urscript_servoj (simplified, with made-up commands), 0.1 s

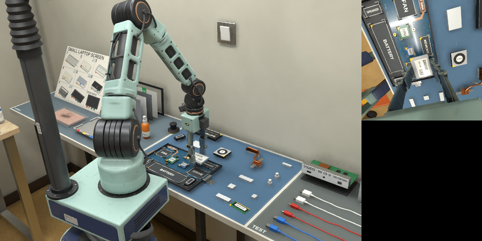R joints -24 36 -28 120 33 31 -109, 450 -1 849, 2 0 -100, 99 -16 2, 53. Torso joints 362. Base. Camera -665 -659 1655, 75 49 -45, 52 -85 -6
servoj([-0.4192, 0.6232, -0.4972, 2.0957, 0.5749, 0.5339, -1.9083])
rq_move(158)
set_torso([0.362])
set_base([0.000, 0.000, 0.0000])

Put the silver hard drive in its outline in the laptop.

servoj([-0.3755, 0.5979, -0.4767, 2.1772, 0.5811, 0.4809, -1.9485])
rq_move(173)
set_base([0.000, 0.000, 0.0001])
